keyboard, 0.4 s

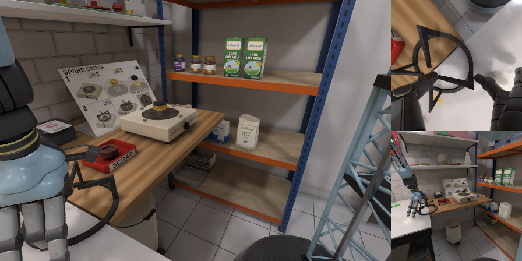R -271 318 283, -6 98 20, 30 21 -93, 84, tips 0 -55 176, 30 125 157, 0 52 178, -30 124 157. Base. Camera 379, 0 43 90, 100 -1 0

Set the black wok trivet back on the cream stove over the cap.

> f1 x22 thumb 0 11 0 index 0 -3 3 middle 0 -16 -1 ring 0 -3 2
